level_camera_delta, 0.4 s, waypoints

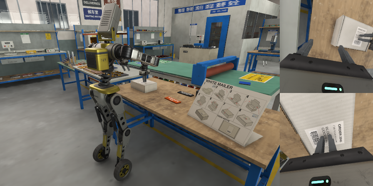R 47 482 1668, 2 100 2, 79 -3 62, 14. L -157 384 1811, 37 92 8, 60 -17 -78, 84. Base. Camera 576, 0 35 94, 100 1 0

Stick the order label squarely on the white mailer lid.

R499491500 L500501501499500500500 B500500500
